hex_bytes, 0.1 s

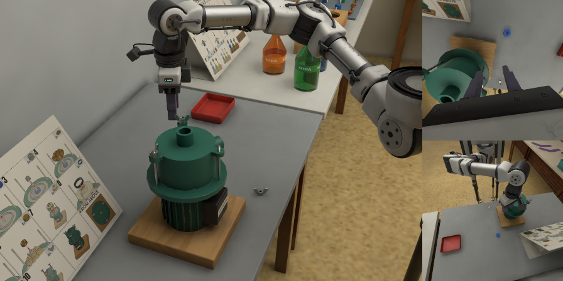R -96 577 962, 0 100 1, 1 -1 100, 43. Base. Camera 845, -1 57 82, 100 1 0

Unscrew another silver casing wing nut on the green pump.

7D87907FC8008008009A5800800800
